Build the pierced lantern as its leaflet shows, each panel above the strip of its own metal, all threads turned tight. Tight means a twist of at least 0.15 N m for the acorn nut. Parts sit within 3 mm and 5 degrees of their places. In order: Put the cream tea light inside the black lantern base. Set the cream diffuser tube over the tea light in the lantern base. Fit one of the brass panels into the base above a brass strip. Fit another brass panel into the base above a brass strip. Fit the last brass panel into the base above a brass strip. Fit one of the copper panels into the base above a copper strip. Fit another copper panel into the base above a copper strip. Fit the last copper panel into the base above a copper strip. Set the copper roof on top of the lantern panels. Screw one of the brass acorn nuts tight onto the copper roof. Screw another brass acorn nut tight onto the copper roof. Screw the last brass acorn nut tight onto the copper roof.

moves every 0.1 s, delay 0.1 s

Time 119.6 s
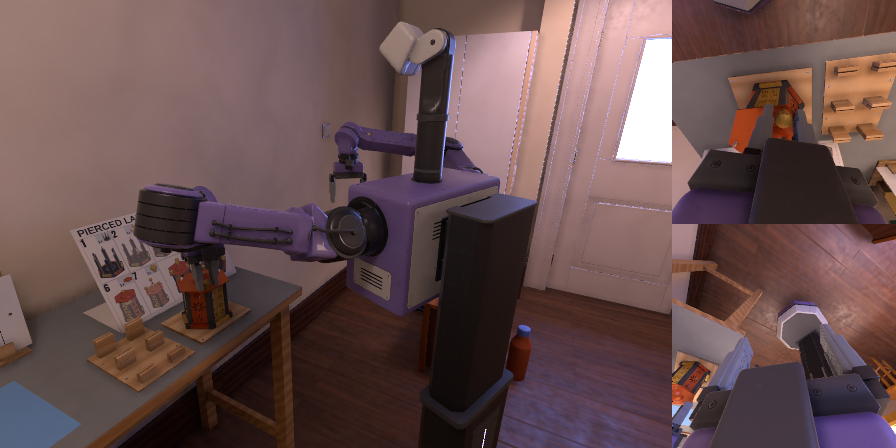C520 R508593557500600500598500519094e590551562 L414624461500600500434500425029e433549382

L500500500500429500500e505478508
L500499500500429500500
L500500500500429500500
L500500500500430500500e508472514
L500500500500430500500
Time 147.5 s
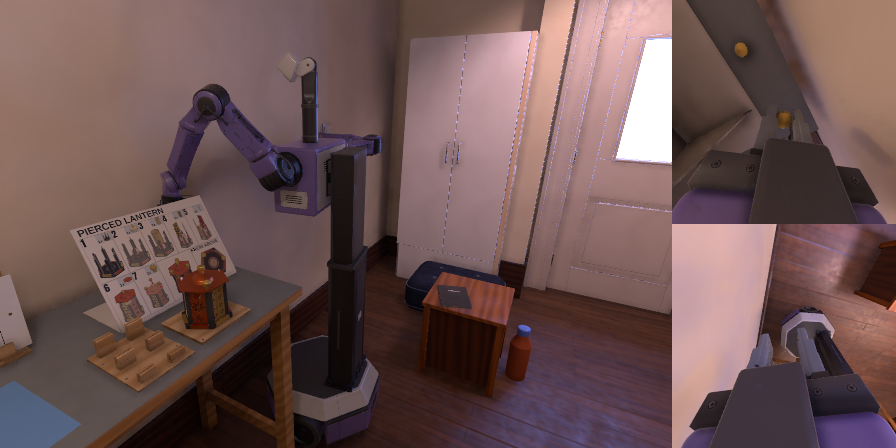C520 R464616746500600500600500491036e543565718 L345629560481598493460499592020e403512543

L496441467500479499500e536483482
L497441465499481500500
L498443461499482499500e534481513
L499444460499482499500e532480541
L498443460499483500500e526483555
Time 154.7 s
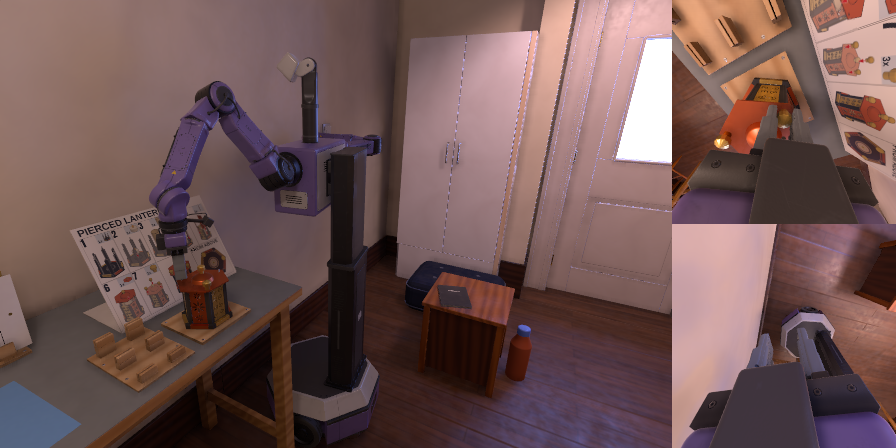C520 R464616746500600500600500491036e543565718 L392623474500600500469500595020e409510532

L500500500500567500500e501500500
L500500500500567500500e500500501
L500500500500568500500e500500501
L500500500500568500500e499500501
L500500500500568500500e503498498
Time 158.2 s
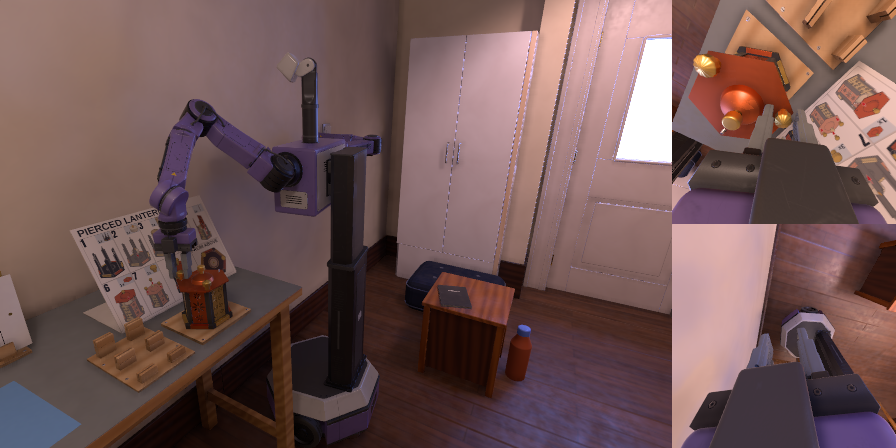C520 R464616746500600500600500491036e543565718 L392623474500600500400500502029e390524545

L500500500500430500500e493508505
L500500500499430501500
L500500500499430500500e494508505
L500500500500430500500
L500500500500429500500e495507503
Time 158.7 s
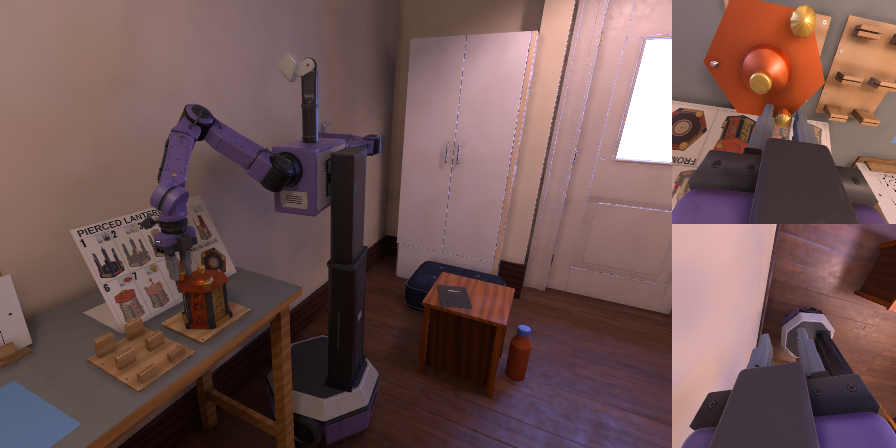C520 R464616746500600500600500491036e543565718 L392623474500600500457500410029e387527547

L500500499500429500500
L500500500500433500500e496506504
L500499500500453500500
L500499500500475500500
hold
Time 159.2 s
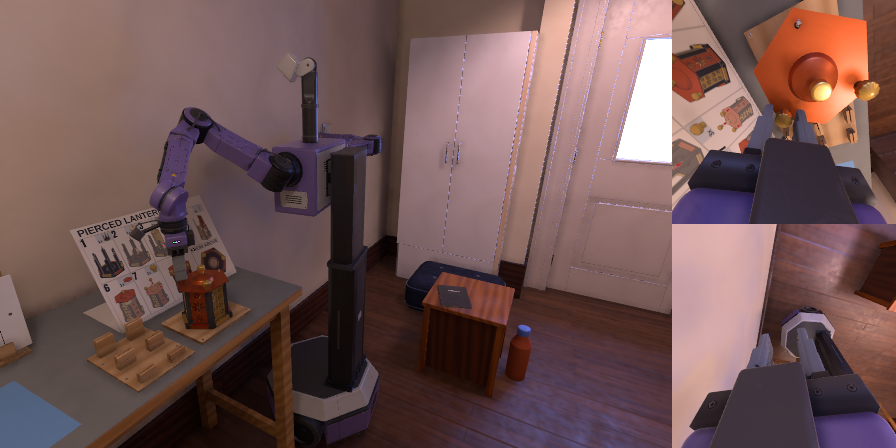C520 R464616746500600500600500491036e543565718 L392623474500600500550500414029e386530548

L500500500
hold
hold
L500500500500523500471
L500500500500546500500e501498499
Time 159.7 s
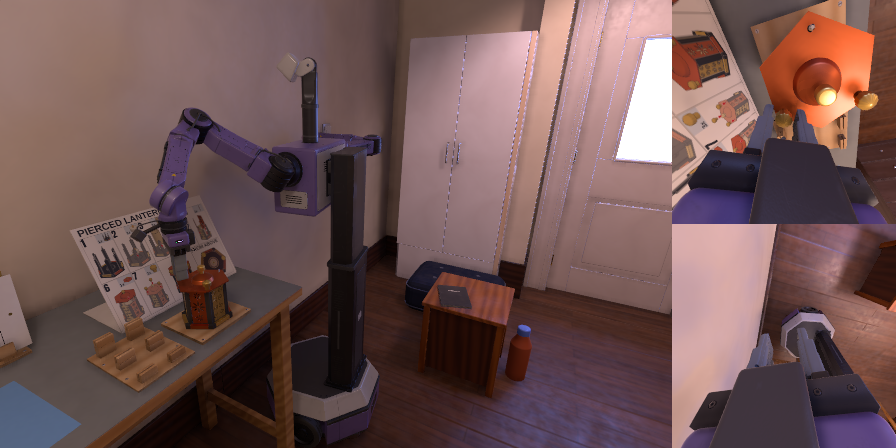C520 R464616746500600500600500491036e543565718 L392623474500600500557500418029e386530548

L500500500500563500500
L500500500500567500500e503496498
L500500500500568500500
L500500500500569500500e504495497
L500500500500569500500
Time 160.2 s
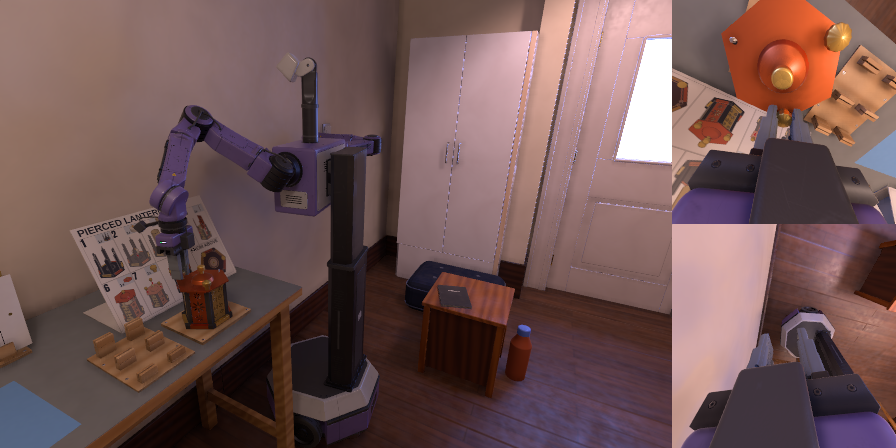C520 R464616746500600500600500491036e543565718 L392623474500600500469500405020e387528547

L500500499500569500500e504494496
L500500499500569500500
L500500499500569500500e506493495
L500500499500569500500
L500500499501569500500e507492494
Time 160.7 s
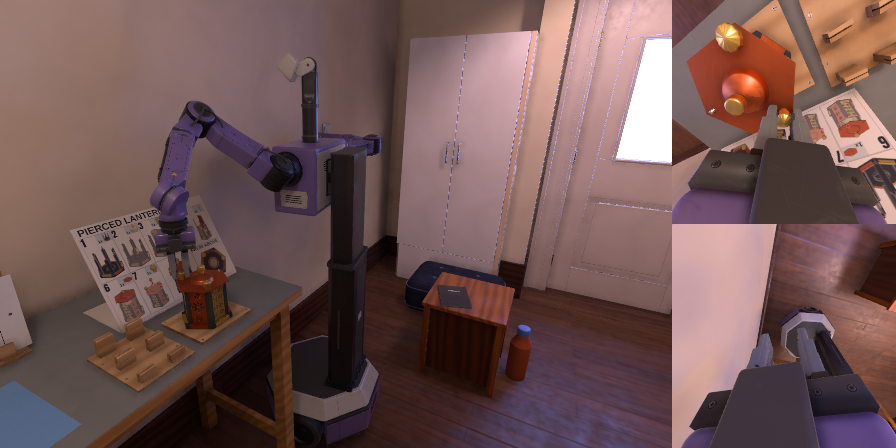C520 R464617746500600500600500491036e543564718 L392623474500600500403500476020e389525545

L500500499500569500500
L500500499500570500500e509491493
L500500499500569500500
L500500499500569500500e510491492
L499500499500569500500
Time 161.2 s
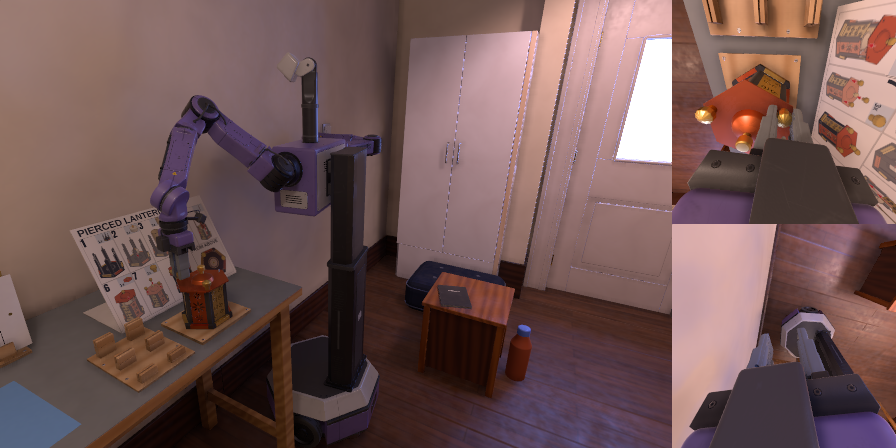C520 R464616746500600500600500491036e543565718 L392623474500600500422500563020e393521543

L499500499500569500500
L499500499500569500500e514489490
L499500500500569500500
L499500500500569500500
L499500500500569500500e518488487
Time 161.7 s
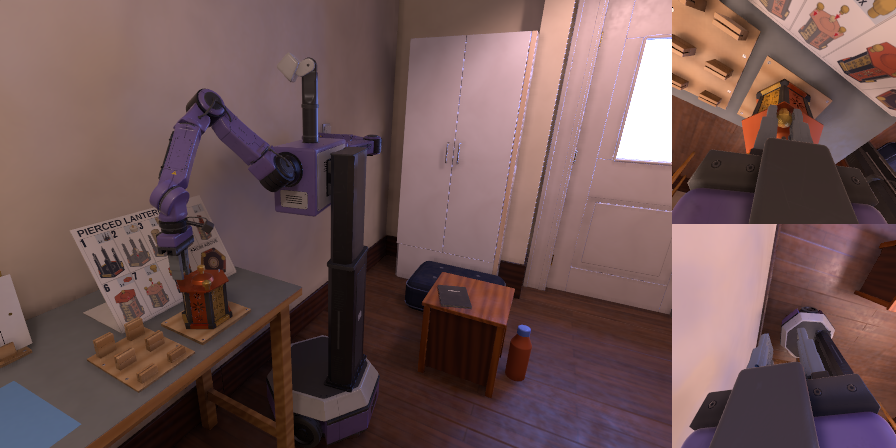C520 R464616746500600500600500491036e543565718 L392623474500600500523500597020e399516539

L499500500500569500500
L500500500500569500500e520489485
L500500500501569500500
L500500500501569500500e523490483
L500500500501569500500
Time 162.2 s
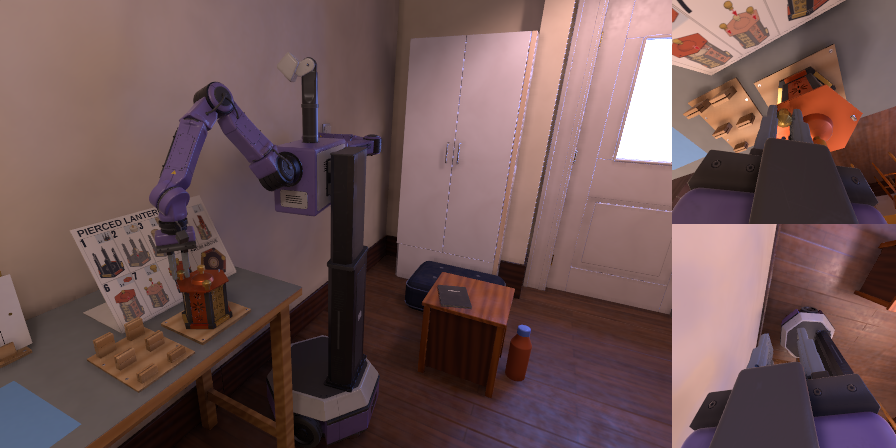C520 R464616746500600500600500491036e543564718 L392623473500600499591500541020e407511533

L500500500501566500500
L500500500501547500500
hold
L500500500500508500500
hold
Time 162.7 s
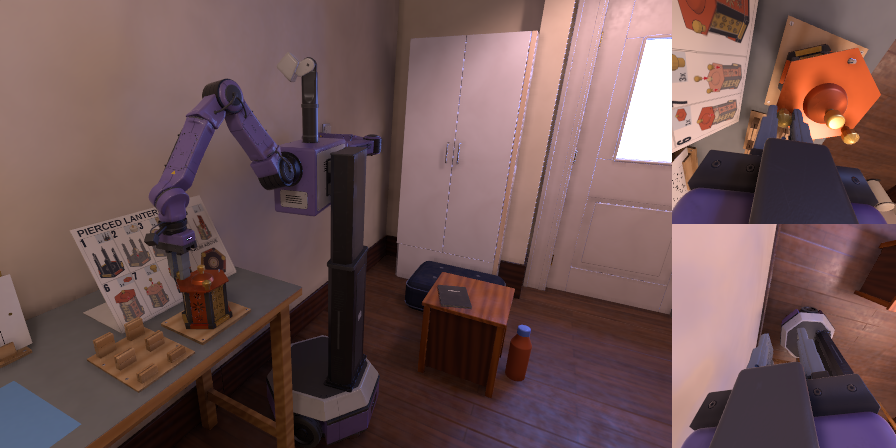C520 R464616746500600500600500491036e543564718 L392623473500600500592500461020e416508527

hold
hold
L500500500500477500510e489503509
L500500500500453500509
L500500500500436500500
L499500500500431500500e475509519
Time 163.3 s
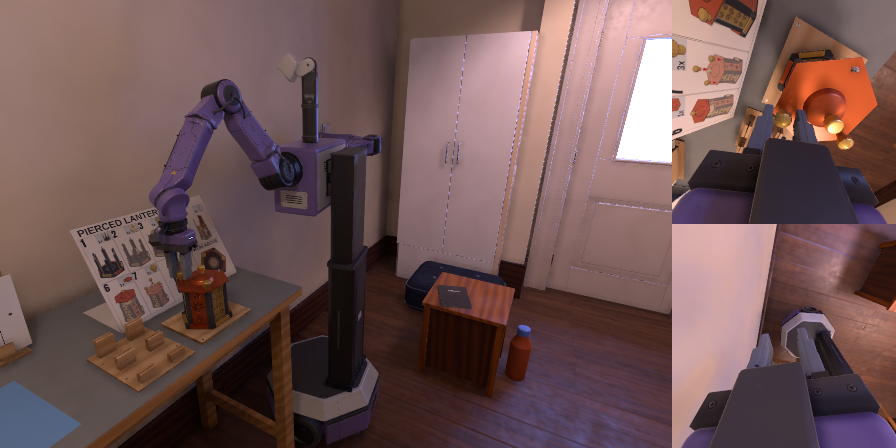C520 R464616746500600500600500491036e543565718 L392623473501600500598499481029e414509529

L500500500500430500500
L500500500499430500500
L500500500499430500500e477512516
L500500500500430500500
L500500500500429500500e479513514
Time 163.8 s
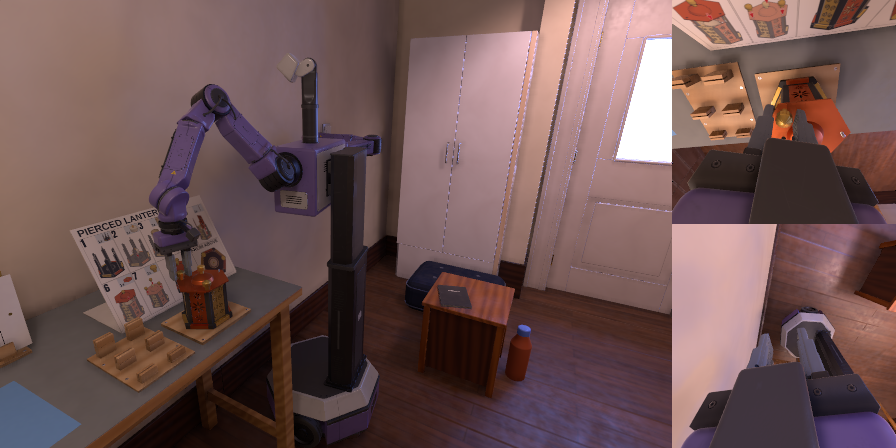C520 R464616746500600500600500491036e543565718 L392623474500600500566500575029e403513536

L500500500500430500500
L500500500500430500500e483513512
L500500500500430501500
L500500500500429501500e486513510
L500500500500430500500
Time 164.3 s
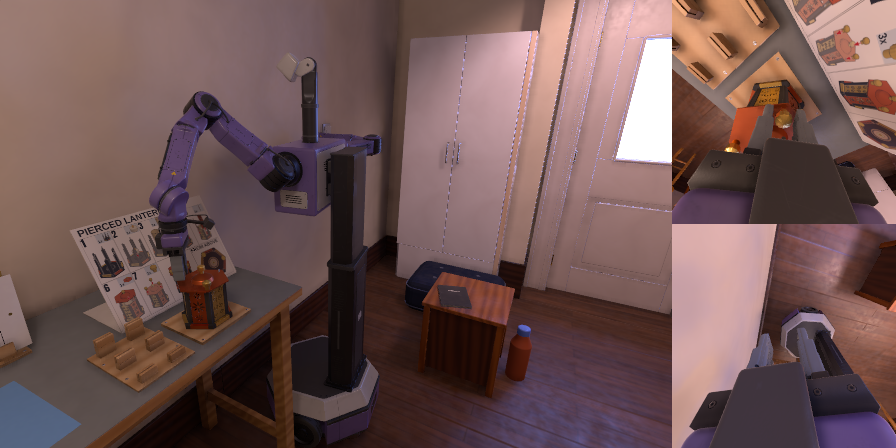C520 R464616746500600500600500491036e543564718 L392623474500600500469500595029e395519541

L500500500500430500500
L500500500500430500500e490511507
L500500500500429500500
L501500500500429500500e491511506
L500500500500430500500
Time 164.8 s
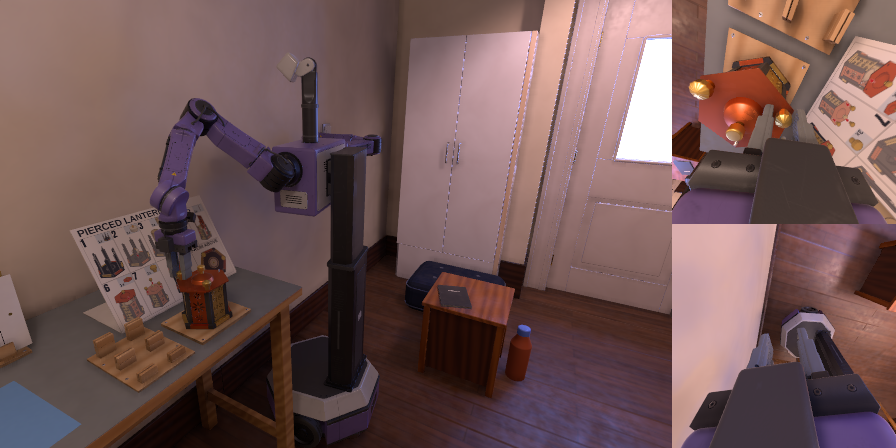C520 R464616746500600500600500491036e543565718 L392623474500600500402500521029e391523545

L500500500500430501500e493509505
L500500500500430501500
L500500500500429500500
L500500500500429500500e494507504
L500500500500430500500
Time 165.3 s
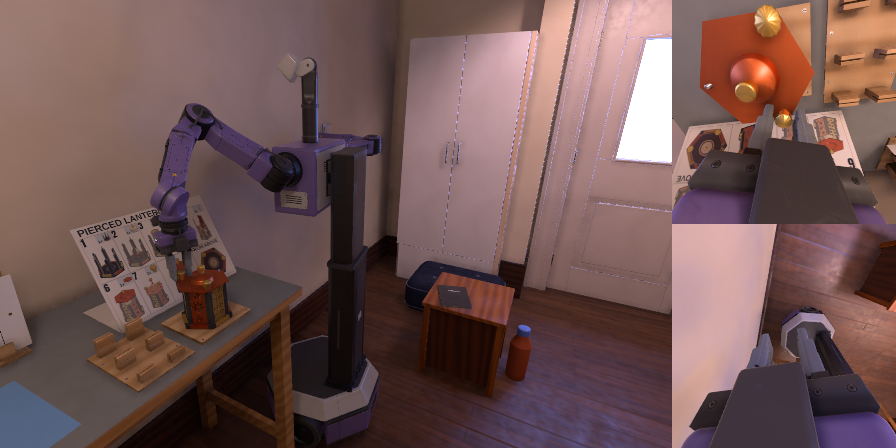C520 R464616746500600500600500491036e543565718 L392623474500600500433500426029e388527546

L500500500500430500500e494508504
L500500500500430500500
L500500500500429500500e496507503
L500500499500433500500
L500500499500453500500
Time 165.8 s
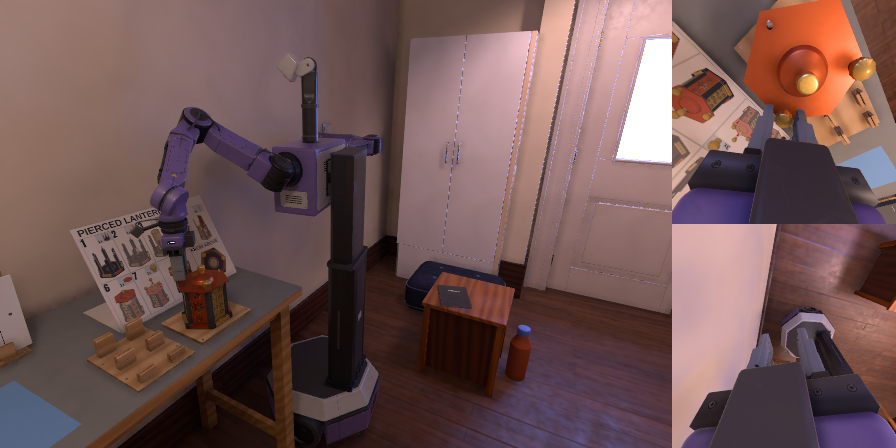C520 R464616746500600500600500491036e543565718 L392623474500600500530500404029e386529548

L500500500500475500500
hold
hold
L500500500
hold
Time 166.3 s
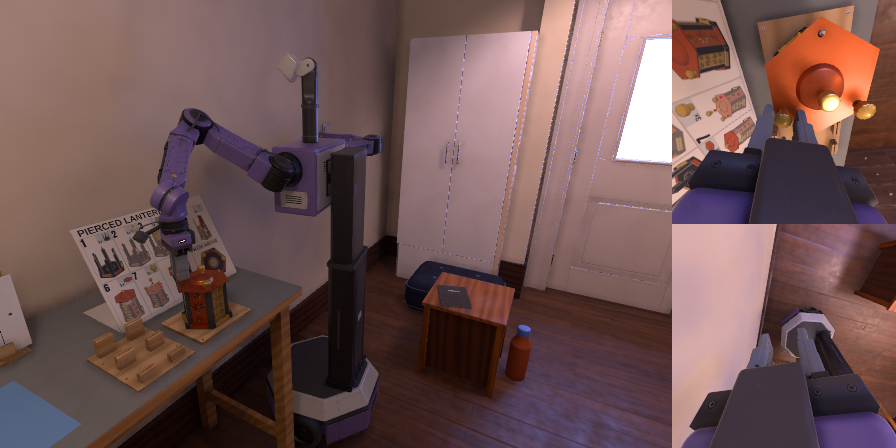C520 R464616746500600500600500491036e543565718 L392623474500600500566500425029e386530548

L500500500500513500471
L500500500500535500500e500499500
L500500500500555500500
L500500500500566500500e502497499
L500500500500569500500
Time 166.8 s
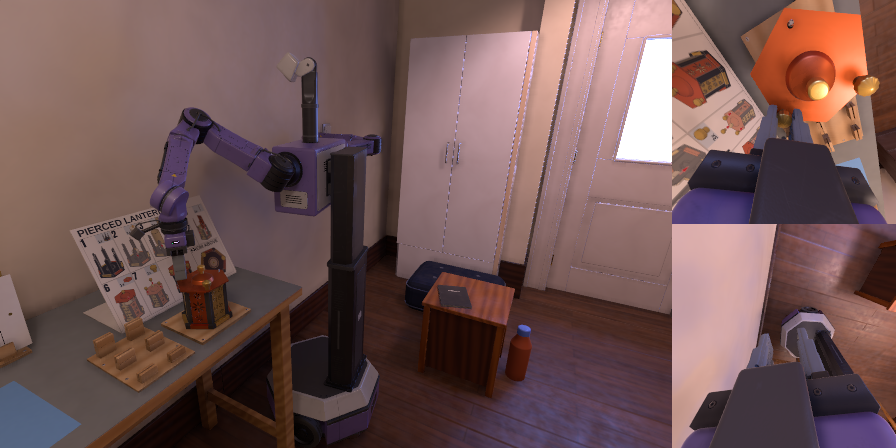C520 R464616746500600500600500491036e543564718 L392623474500600500530500405020e386530548

L500500500500570500500e503496498
L500500500500570500500
L500500500500570500500e504495497
L500500500500570500500
L500500500500570500500e505494496
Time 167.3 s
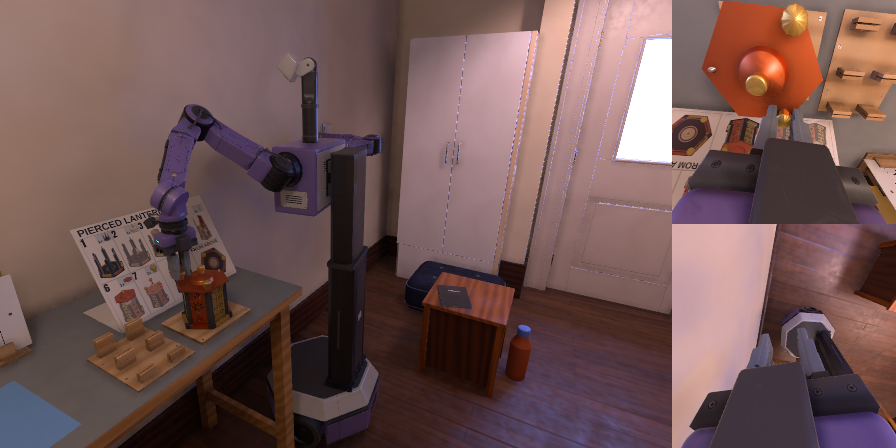C520 R464616746500600500600500491036e543565718 L392623474500600500433500425020e387527547

L500500500500571500500
L500500500500571500500e506493495
L500500500500570500500
L500500500500570500500e507492494
L500500500501570500500
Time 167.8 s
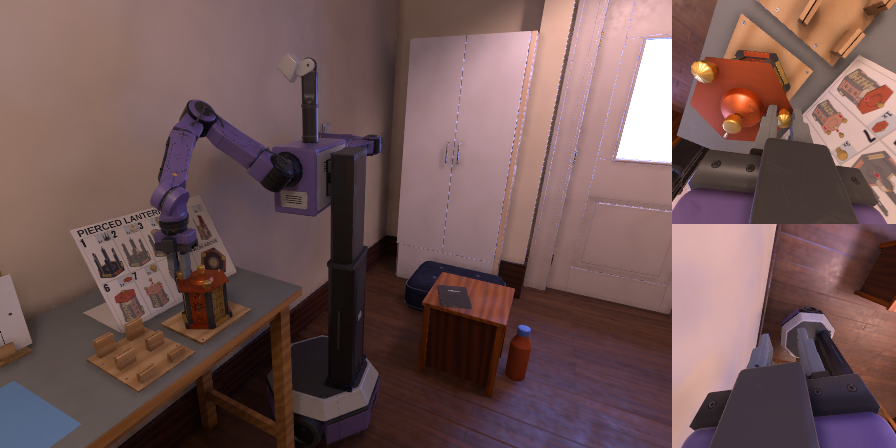C520 R464616746500600500600500491036e543565718 L392623474500600500402500520020e390524545

L500500500500571500500e509491493
L500500500500570500500
L500500500500570500500
L500500500500570500500e512489491
L500500500500570500500
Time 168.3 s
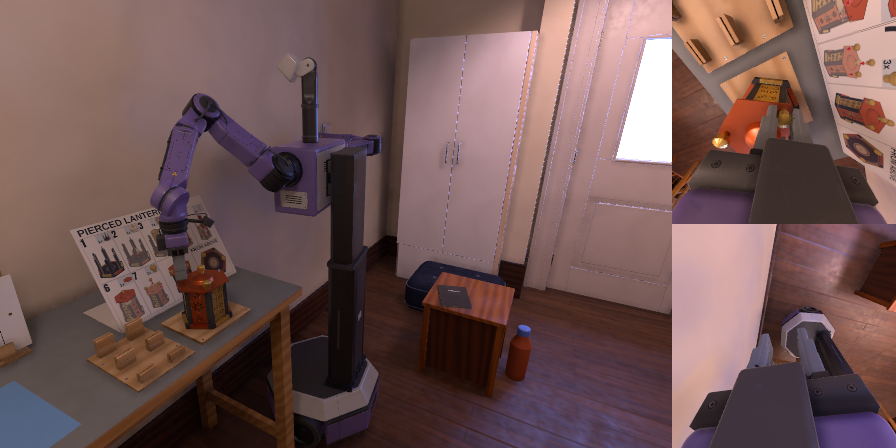C520 R464616746500600500600500491036e543565718 L392623474500600500467500594020e395519542

L500500500500571500500
L500500500500570500500e516488488
L500500500500570500500
L500500500500570500500
L500500500500571500500e520489485
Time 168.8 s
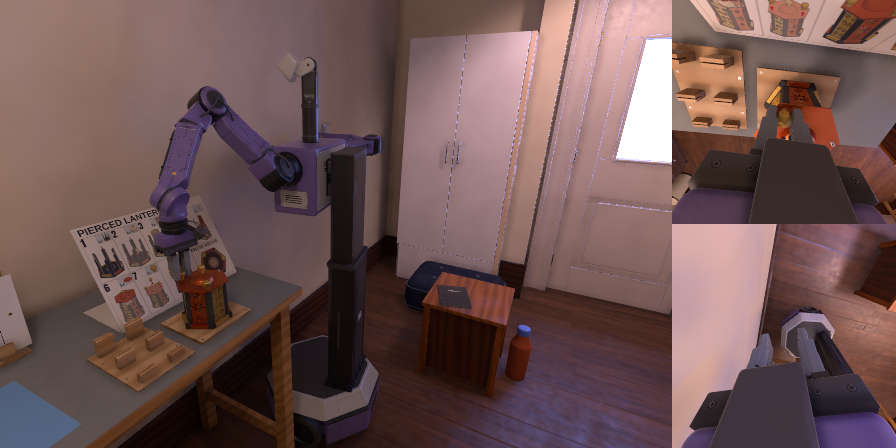C520 R464616746500600500600500491036e543564718 L392624474500600500565500576020e401514537

L500500500500571500500
L500500500501570500500
L500500500501570500500e525491482
L500500500501557500500
L500500500500536500500
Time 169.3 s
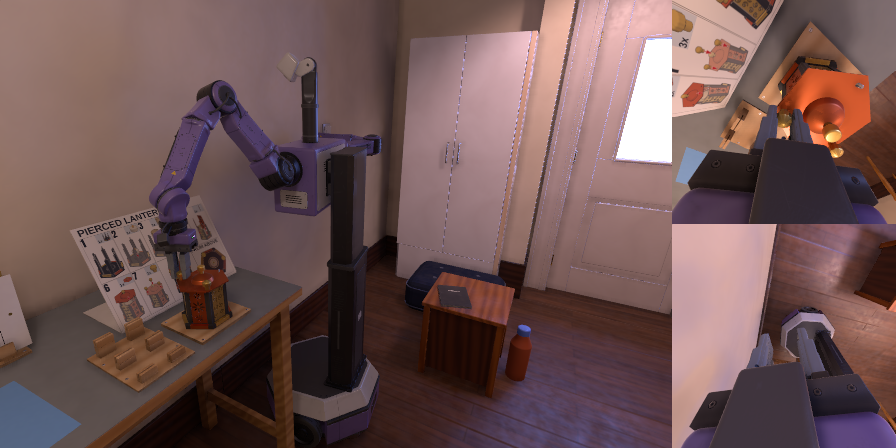C520 R464616746500600500600500491036e543564718 L392624474500600500599500483020e411510530

hold
hold
hold
hold
L500500500500477500510
L500500500500453500509
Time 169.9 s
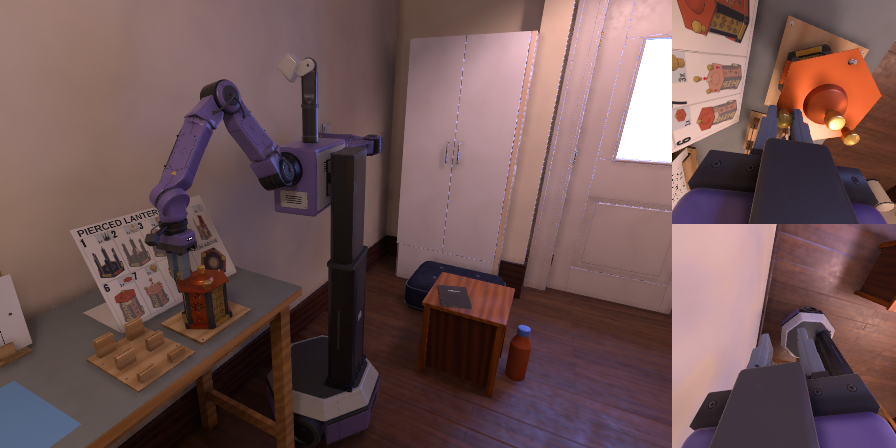C520 R464616746500600500600500491036e543565718 L392624474500600500593500462020e414509528

L500500500500436500500e476509517
L500500500500431500500
L500500500500430500500
L500500500500430500500e477512516
L500500500500430500500
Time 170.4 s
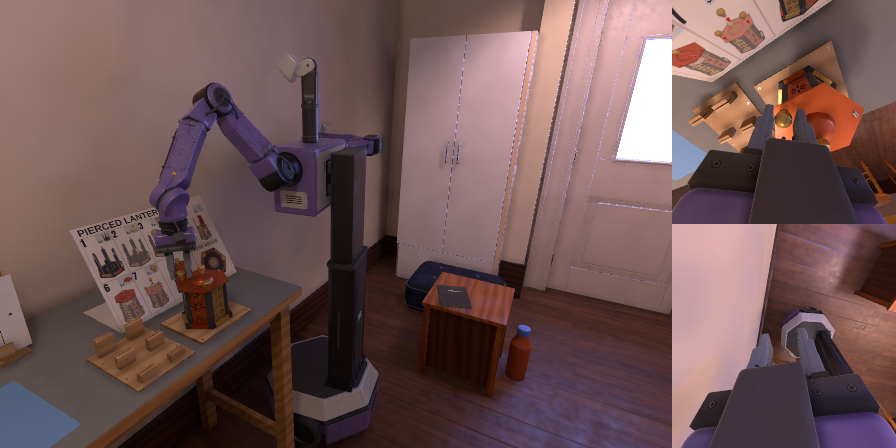C520 R464616746500600500600500491036e543565718 L392624474500600500590500543029e406512534

L500500500500430500500
L500500500500430500500e481513513
L500500500500429500500
L500500500500429500500
L500500500500429500500e486513510
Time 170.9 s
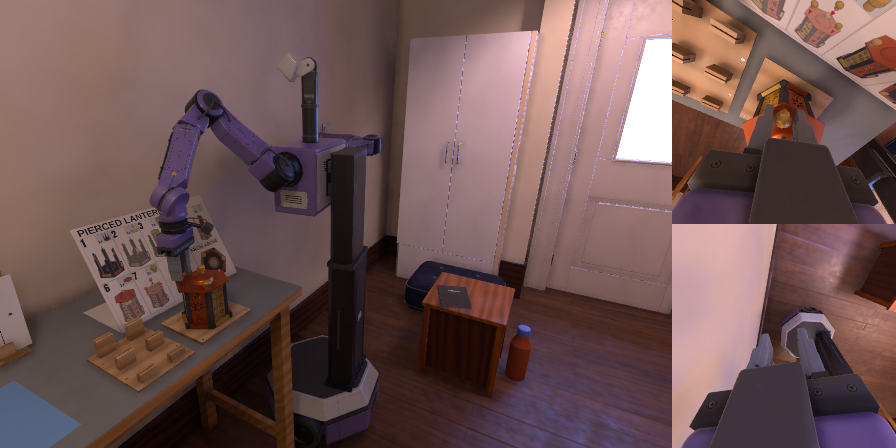C520 R464616746500600500600500491036e543564718 L392624474500600500508500600029e397517540

L500500499500430500500
L500500499500430500500e488512509
L500500500500430500500
L500500500500430500500e490511507
L500500500500430500500
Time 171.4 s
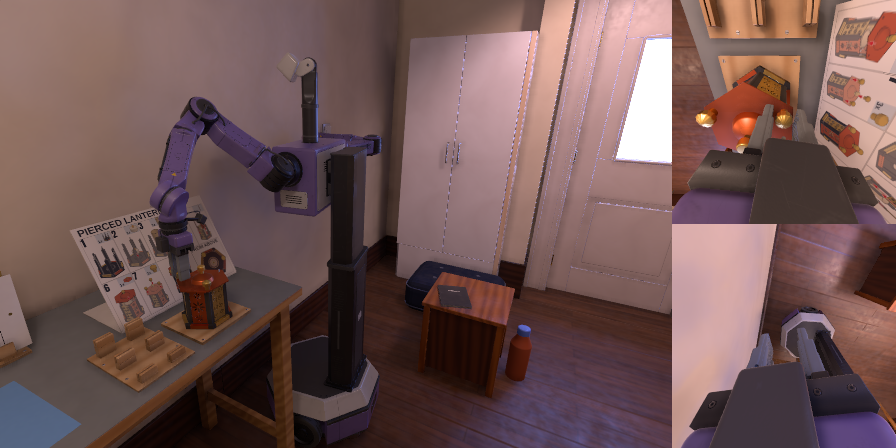C520 R464616746500600500600500491036e543565718 L392624473500600500418500557029e392522544

L500500500500430501500e492510506
L500500500500429501500
L500500500500429500500
L500500500500429500500e494508504
L500500500500430500500
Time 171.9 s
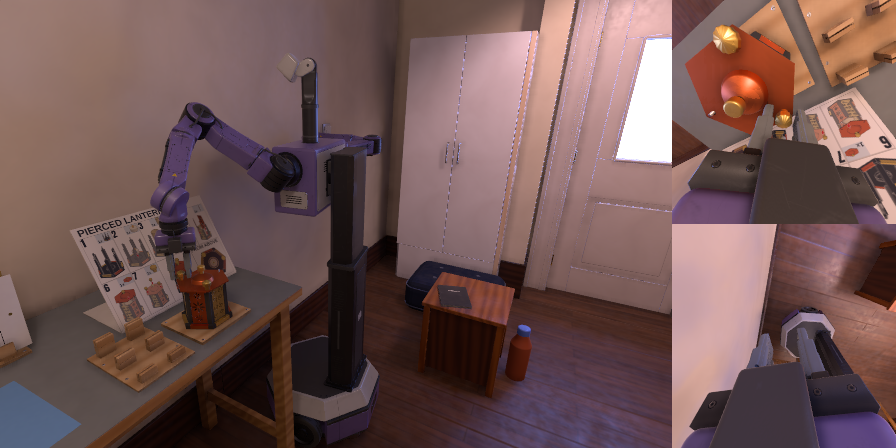C520 R464616746500600500600500491036e543565718 L392624474500600500405500468029e389526546

L500500500500430500500e494508504
L500500500500430500500
L500500500500429500500e495507504
L500500500500429500500
L500500500500429500500e496506503
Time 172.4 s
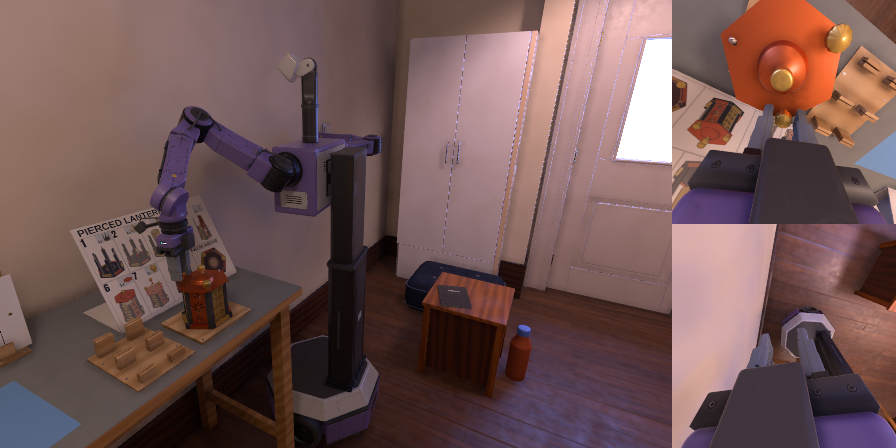C520 R464616746500600500600500491036e543565718 L392624474500600500490500400029e386529547

L500500500500434500500
L500500500500453500500
L500499500500475500500
hold
hold
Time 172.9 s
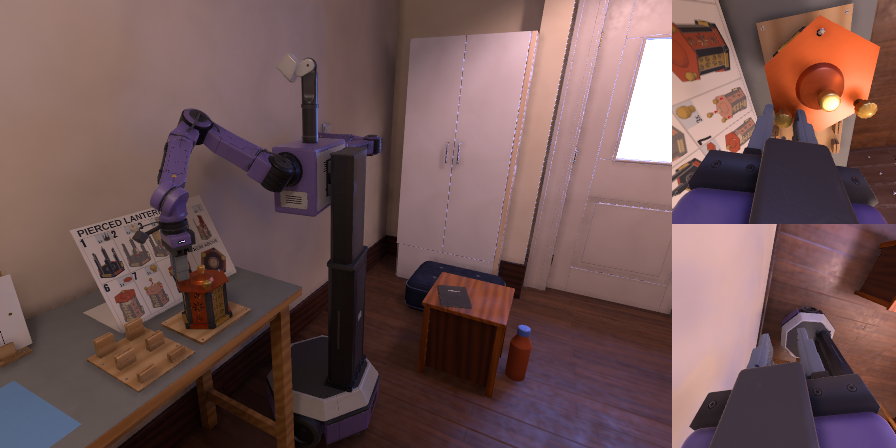C520 R464616746500600500600500491036e543565718 L392624474500600500566500425029e385530548

hold
hold
L500500500500523500471e499501501
L500501500500546500500
L500501500500564500500e501497499
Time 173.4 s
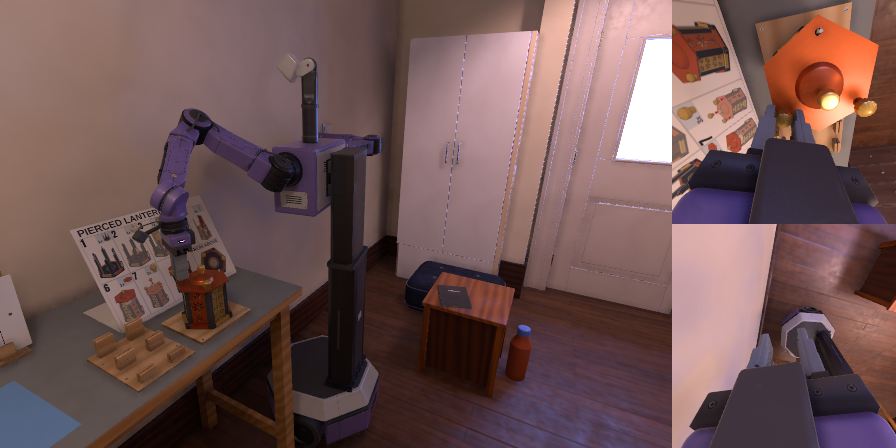C520 R464616746500600500600500491036e543565718 L392623474500600500563500423024e385530548

L500500500500569500500
L500500500500570500500e503496498
L500501500500571500500
L500500500500571500500e503496497
L500500500500571500500
